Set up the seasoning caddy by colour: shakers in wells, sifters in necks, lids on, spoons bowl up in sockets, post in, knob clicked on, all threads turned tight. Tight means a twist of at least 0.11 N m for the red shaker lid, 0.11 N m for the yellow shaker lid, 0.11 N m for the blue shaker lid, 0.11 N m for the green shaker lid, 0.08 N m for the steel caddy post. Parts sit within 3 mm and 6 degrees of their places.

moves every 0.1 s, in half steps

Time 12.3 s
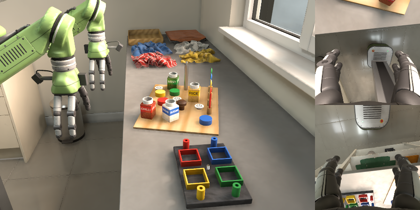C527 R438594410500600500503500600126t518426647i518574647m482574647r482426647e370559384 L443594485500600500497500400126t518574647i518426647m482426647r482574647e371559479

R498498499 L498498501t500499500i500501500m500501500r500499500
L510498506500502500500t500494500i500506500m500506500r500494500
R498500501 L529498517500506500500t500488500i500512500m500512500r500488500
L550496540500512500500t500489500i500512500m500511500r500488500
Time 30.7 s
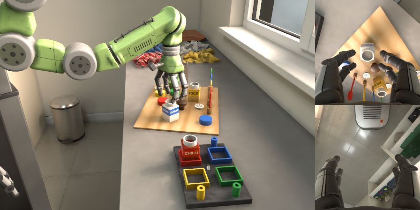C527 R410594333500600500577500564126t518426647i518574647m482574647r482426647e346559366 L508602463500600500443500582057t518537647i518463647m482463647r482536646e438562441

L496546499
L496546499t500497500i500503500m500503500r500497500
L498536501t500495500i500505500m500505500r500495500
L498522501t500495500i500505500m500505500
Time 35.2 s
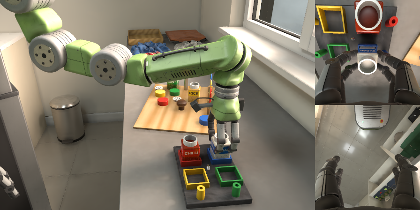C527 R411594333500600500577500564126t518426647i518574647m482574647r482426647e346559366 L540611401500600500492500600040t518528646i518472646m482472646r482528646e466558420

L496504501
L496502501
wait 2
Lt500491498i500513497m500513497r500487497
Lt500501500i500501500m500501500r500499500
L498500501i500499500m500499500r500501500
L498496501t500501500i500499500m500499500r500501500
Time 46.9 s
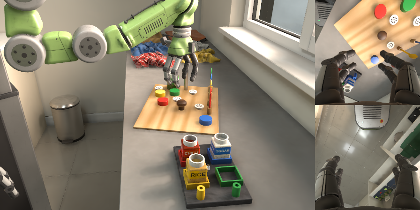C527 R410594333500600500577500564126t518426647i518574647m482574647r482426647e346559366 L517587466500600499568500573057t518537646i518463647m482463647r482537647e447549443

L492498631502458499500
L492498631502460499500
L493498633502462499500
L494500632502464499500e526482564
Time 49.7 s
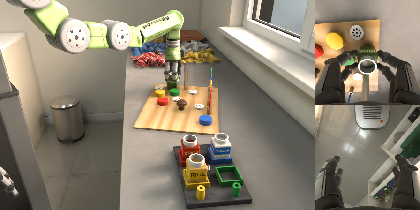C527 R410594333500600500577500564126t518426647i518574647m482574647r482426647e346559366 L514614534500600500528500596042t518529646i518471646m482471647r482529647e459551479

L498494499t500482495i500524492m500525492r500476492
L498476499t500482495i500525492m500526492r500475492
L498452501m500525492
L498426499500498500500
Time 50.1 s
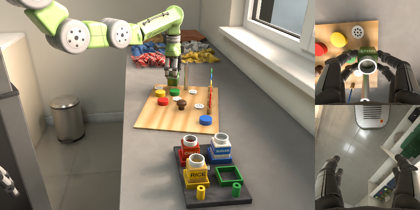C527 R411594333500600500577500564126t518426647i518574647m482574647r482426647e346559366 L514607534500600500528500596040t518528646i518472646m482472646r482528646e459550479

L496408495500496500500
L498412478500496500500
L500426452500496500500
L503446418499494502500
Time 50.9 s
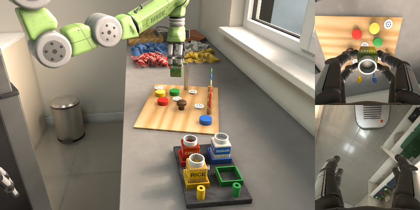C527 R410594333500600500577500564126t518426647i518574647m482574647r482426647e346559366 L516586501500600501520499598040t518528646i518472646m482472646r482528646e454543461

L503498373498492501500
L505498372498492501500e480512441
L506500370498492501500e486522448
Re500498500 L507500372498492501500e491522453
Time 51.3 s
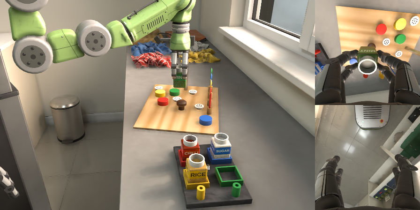C527 R410594333500600500577500564126t518426647i518574647m482574647r482426647e346559366 L517586473501600501513498599040t518528646i518472646m482472646r482528646e448546448

L509498371496490501500e496514455
L515498374496490501500e504502460
L522498374498492501500e510494460
L526498375498492501500e518490460
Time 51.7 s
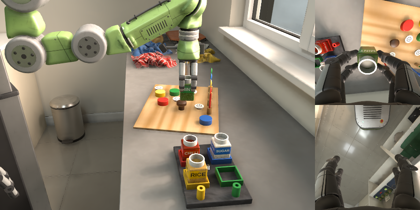C527 R410594333500600500577500564126t518426647i518574647m482574647r482426647e346559366 L522586446500600501507499600040t518528646i518472646m482472646r482528646e448548438

L530498374498492501500e524490460
L532498375498492501500
L533498377498492499500
L533498379498492499500
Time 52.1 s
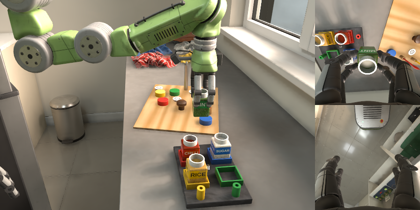C527 R411594333500600500577500564126t518426647i518574647m482574647r482426647e346559366 L529586419500600501500499600040t518528646i518472646m482472646r482528646e455545429

L535498378499492498500
L535496378499492498500
L533496379498494499500
L532502388498494499500
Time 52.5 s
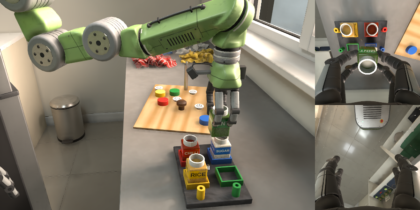C527 R411594333500600500577500564126t518426647i518574647m482574647r482426647e346559366 L538587393499600501495499600040t518528646i518472646m482472646r482528646e465540418

L527510401
L520526430499496498500
L511542458
L503558481498498499500
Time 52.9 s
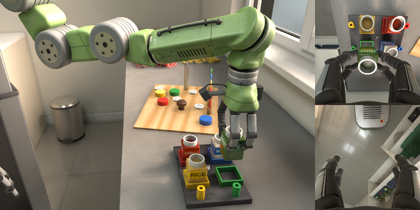C527 R411594333500600500577500564126t518426647i518574647m482574647r482426647e346559366 L542594379499600501493499600040t518528646i518472646m482472646r482528646e471539409

L499564496
L498552501
L497532503
L496512501
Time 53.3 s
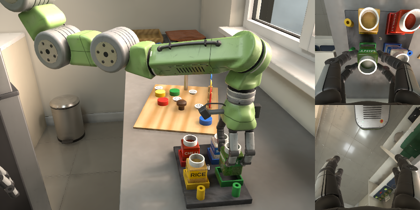C527 R411594333500600500577500564126t518426647i518574647m482574647r482426647e346559366 L542604379499600500492500600040t518528646i518472646m482472646r482528646e471545409

L496502501499500498500
hold
hold
L498498501
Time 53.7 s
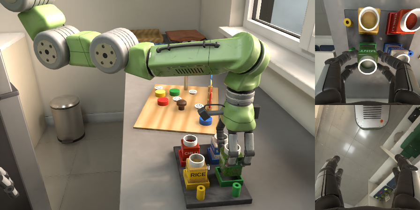C527 R410594333500600500577500564126t518426647i518574647m482574647r482426647e346559366 L542604379500600500492500600040t518528646i518472646m482472646r482528646e471545409

L498504501
L498506501
L496506501
L496504501
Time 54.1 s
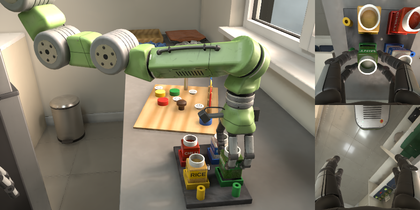C527 R411594333500600500577500564126t518426647i518574647m482574647r482426647e346559366 L542606379500600500492500600040t518528646i518472646m482472646r482528646e471546409

L496506501
L498506499
L498506499
L496506501
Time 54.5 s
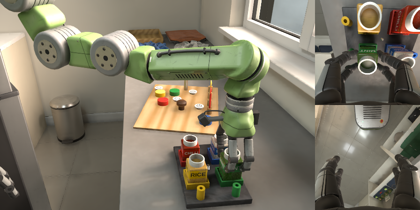C527 R411594333500600500577500564126t518426647i518574647m482574647r482426647e346559366 L542608379500600500492500600040t518528646i518472646m482472646r482528646e471547409

L496508501
L496508501
L498506501
L498506501
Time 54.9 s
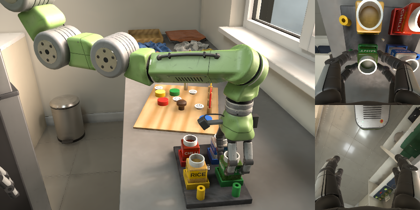C527 R411594333500600500577500564126t518426647i518574647m482574647r482426647e346559366 L542611379500600500492500600040t518528646i518472646m482472646r482528646e471548409

L496506501
L496504501
hold
hold
Lt500491498i500512498m500513497r500487497
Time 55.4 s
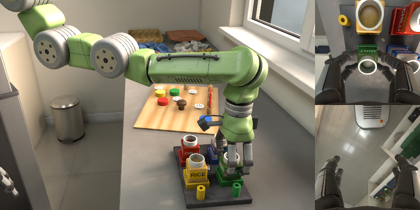C527 R410594333500600500577500564126t518426647i518574647m482574647r482426647e346559366 L542611379500600500492500600041t519528646i518471646m482471646r482529646e471548409

L496500501t501500500i500501500m500501500r500499500
L496498501t500501500i500499500m500499500r500501500
L496498501t500502500i500499500m500499500r500501500
L496490501t500502500i500499500m500499500r500502500
L496480501t500502500i500498500m500498500r500502500
L498474501t500505500i500494500m500494500r500506500
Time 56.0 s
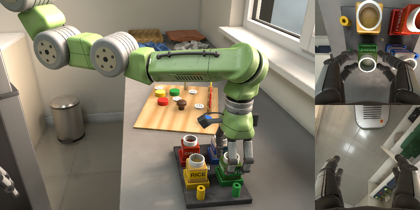C527 R411594333500600500577500564126t518426647i518574647m482574647r482426647e346559366 L542609379500600500492500600047t519531646i518468646m482468647r482531646e471548409

L498474499i500495500m500495500r500505500
L496482499
Li500499500
L498498501
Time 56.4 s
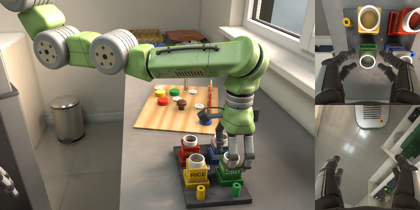C527 R410594333500600500577500564126t518426647i518574647m482574647r482426647e346559366 L542606379500600500492500600055t519535646i518464646m482464647r482536646e471546409

hold
L498494501
L497474503
L494454510500496500500t500498500i500503500m500503500r500497500
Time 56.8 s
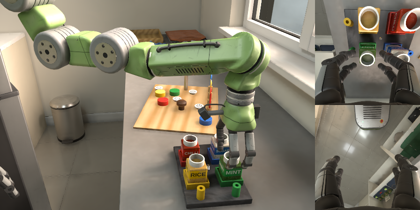C527 R411594333500600500577500564126t518426647i518574647m482574647r482426647e346559366 L542603380500600500492500600055t519535646i518464646m482464647r482536646e471545409

L487444535500488500500t500495500i500505500m500505500r500495500
L478444564500480500500
L470454595500474500500t500495500i500505500m500505500r500495500e465502547
L464470618501470502500t500495500i500505500m500505500r500495500
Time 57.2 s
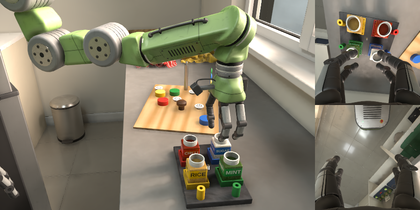C527 R410594333500600500577500564126t518426647i518574647m482574647r482426647e346559366 L537593395501600500476500597044t519530646i518470646m482470647r482530646e465543416

L460486627501466502500i500505500m500505500r500495500
L460494629501462502500i500504499m500505499r500496499
L460498629502460501500t500492498i500512497m500513497r500488497
L460498629502458501500t500498500i500503500m500503500r500497500e463520547
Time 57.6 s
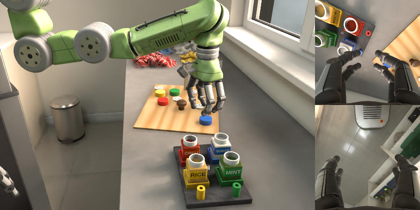C527 R410594333500600500577500564126t518426647i518574647m482574647r482426647e346559366 L529591423501600500450500587028t519523646i518478645m482479645r482522645e455545428

Re502500499 L458500629501458502500t500501501i500498501m500498501r500502501e468532544
L458500629501456502500e474528542
L460498629502454501500e476516540
L460500629502456501500m500498500e479506539
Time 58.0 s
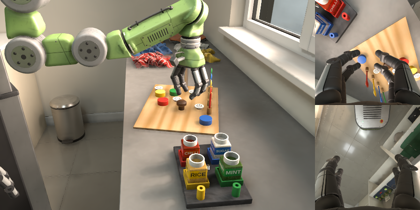C527 R410594333500600500577500564126t518426647i518574647m482574647r482426647e346559366 L521591450500600500425500566035t519526647i518474646m482475647r482525646e448550438

L460502627502456501500e483502538
L460508627500456500500e486504539
L462512626500456500500e492508539
L460516627502458501500e497510542
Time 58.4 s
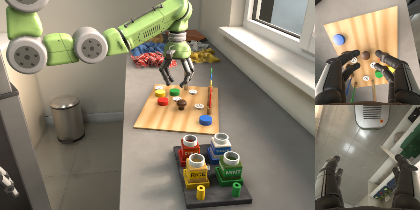C527 R410594333500600500577500564126t518426647i518574647m482574647r482426647e346559366 L513594478500600499407500538035t519526647i518474646m482474646r482526646e445551447

L460518627502460501500e498504544
L461520625502462499500
L461522625502464499500
L461526623502466499500
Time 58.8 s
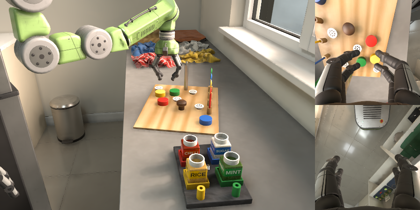C527 R410594333500600500577500564126t518426647i518574647m482574647r482426647e346559366 L505599505499600499401500511035t519526647i518474646m482474646r482526646e446552457

L464528620502470499500
L466530613504474499500
L470532595504482499500
L476532571502492499500
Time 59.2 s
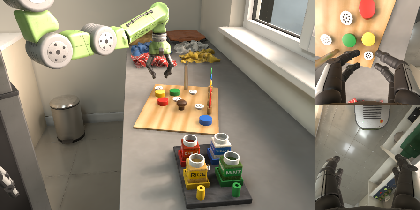C527 R410594333500600500577500564126t518426647i518574647m482574647r482426647e346559366 L498606527500600499400499494035t519526647i518474646m482474646r482526646e447552470

L486530541
L495526518
L499514502
hold
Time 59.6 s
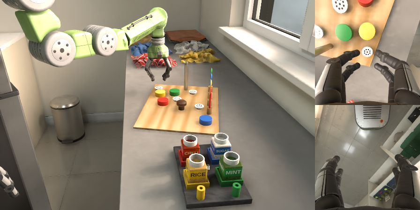C527 R410594333500600500577500564126t518426647i518574647m482574647r482426647e346559366 L497610531500600499400500494035t519526647i518474646m482474646r482526646e447554473

L499498498502500499500
hold
L498502501
L498518499
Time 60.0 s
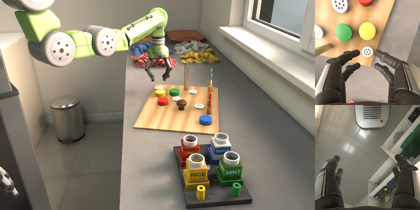C527 R410594333500600500577500564126t518426647i518574647m482574647r482426647e346559366 L497611531500600500400500494035t519526647i518474646m482474646r482526646e447554473

L499532498
L499538498
L498536501
L498528499
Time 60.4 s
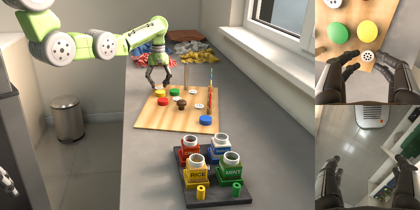C527 R410594333500600500577500564126t518426647i518574647m482574647r482426647e346559366 L497619531500600500400500494035t519526647i518474646m482474646r482526646e447558473

L498516499
L498508499
hold
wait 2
L498500501
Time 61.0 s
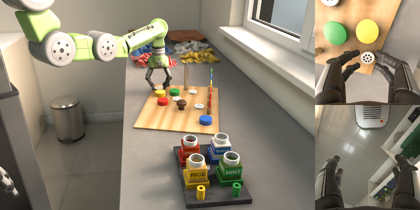C527 R410594333500600500577500564126t518426647i518574647m482574647r482426647e346559366 L497621531500600500400500494035t519526647i518474646m482474646r482526646e447559473

L498504501
L498508499
L498510499
L498510499
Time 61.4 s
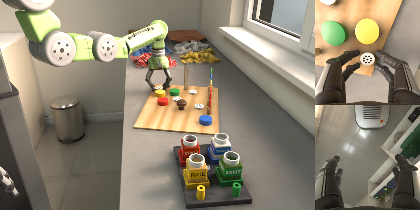C527 R410594333500600500577500564126t518426647i518574647m482574647r482426647e346559366 L497623531500600500400500494035t519526647i518474646m482474646r482526646e447559473

L498510499
L498512499
L498500501
Lt499500500
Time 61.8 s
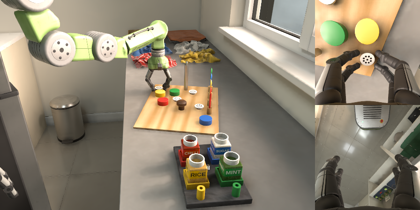C527 R410594333500600500577500564126t518426647i518574647m482574647r482426647e346559366 L497623531500600500400500494035t519526647i518474646m482474646r482526646e447559473

L500500500
hold
Li500499501
Lm500499501
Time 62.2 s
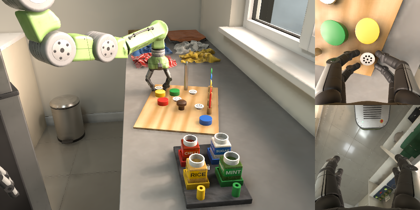C527 R410594333500600500577500564126t518426647i518574647m482574647r482426647e346559366 L497623531500600500400500494035t518526647i518474646m482474646r482526646e447559473

hold
Lt501495500i500504500m500504500r500495500
L498504499i500505500m500505500
L498506499t500495500i500505500m500505500
Lt500495500i500505500m500505500r500495500
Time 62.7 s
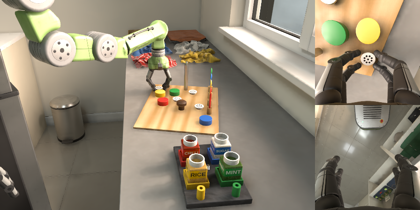C527 R410594333500600500577500564126t518426647i518574647m482574647r482426647e346559366 L497623531500600500400500494028t519521647i518477647m482477647r482522646e447559473

Lt500495500i500505500m500505500
Lt500495500i500505500m500505500r500496500
Lt500495500i500505500m500505500r500495500
Lt500494500i500505500m500505500
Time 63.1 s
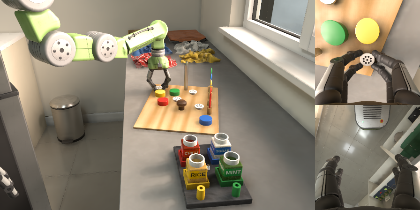C527 R410594333500600500577500564126t518426647i518574647m482574647r482426647e346559366 L497623531500600500400500494019t519517647i518481647m482482647r482517647e447559473

Lt500499500i500501500m500501500r500495500
L498498494t500496498i500505498m500505498r500496498
L501480487t500495497i500508497m500508497r500494497
L503452474
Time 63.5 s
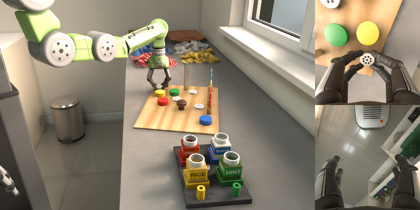C527 R411594333500600500577500564126t518426647i518574647m482574647r482426647e346559366 L498620530500600500400500494016t519515646i518483646m482483646r482515646e447559472

L504426455
L507412436
L509410419
L512422406
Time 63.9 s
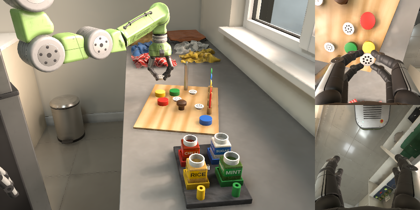C527 R410594333500600500577500564126t518426647i518574647m482574647r482426647e346559366 L500602515500600501400500494016t519515646i518483646m482483646r482515646e444554464

L517442394
L519460385e487494445
L518476377e488516447
L516486377e489520451
